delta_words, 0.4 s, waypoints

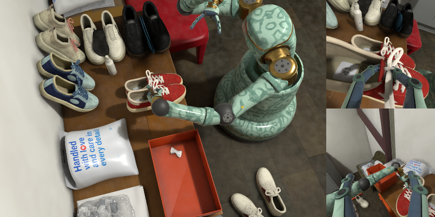R 106 820 668, -31 14 -94, -94 10 33, 83, tips 0 -50 96, 0 49 97. L -103 1097 569, -24 64 73, 89 -14 43, 8, tips 0 17 95, 0 -2 95. Camera 1250, -5 91 41, 100 5 0

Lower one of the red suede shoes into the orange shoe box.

R right 0 L up 20 near 3 ccw 1 close 8t500469479i500533460
